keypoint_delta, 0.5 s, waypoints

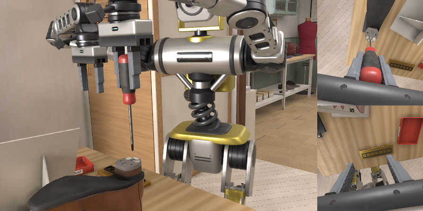R -200 138 908, 0 100 0, -72 0 69, 66. L -65 88 634, 1 100 0, -73 1 68, 29. Base. Camera 470, -1 21 98, 100 4 0

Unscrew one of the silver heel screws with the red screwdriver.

R500500500501499500500500499 L500507500521500481479501520 B500500500
